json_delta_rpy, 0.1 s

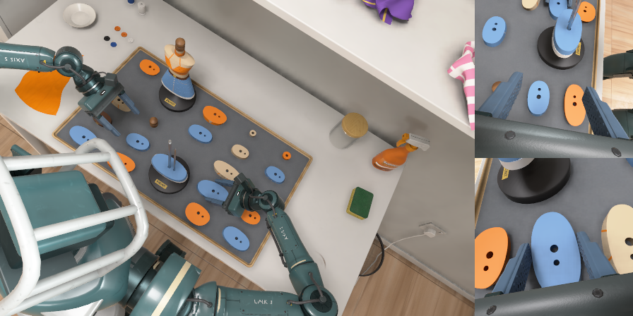R 379 -164 22, -8 76 -64, 99 10 -1, 57. L 368 148 159, -1 -71 -70, -100 0 1, 75. Base. Camera 60 -212 1074, 40 4 -92, 51 -84 18

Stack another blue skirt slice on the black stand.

{"right": {"position": {"x": -0.1, "y": 0.0, "z": 15.7}, "grip": 0.48}}
